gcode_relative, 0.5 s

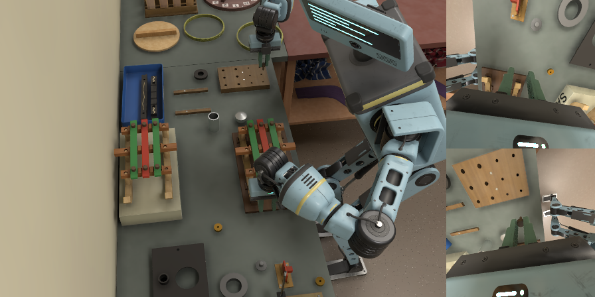R 356 -328 153, 0 -1 -100, -100 0 0, 13. L 454 322 167, 0 0 -100, 100 0 0, 28. Base. Camera 661 1140 1459, -6 -63 -77, -99 12 -2

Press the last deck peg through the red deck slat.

T1 G91 G1 X16.0 Y143.8 Z-1.1 A0.0 B0.0 C0.0 S0.0
